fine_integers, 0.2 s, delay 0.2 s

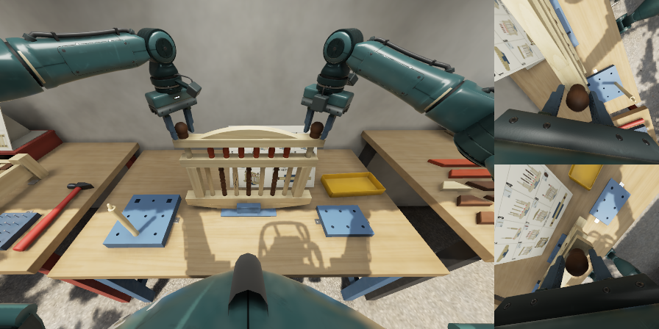R 549 -204 384, 1 0 -100, -70 -71 -1, 46. L 547 195 385, 1 0 -100, -75 66 -1, 46. Base. Head 0 42. Camera 113 0 639, 75 0 -67, 0 -100 0
54919,-20351,38437,-29040,11852,-68,4567,54657,19524,38498,-12866,28588,-113,4565,0,0,0,41,7278

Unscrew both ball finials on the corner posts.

54921,-20304,38441,-20813,23498,2,4567,54646,19519,38492,1130,31309,5,4564,-1,2,0,39,7278
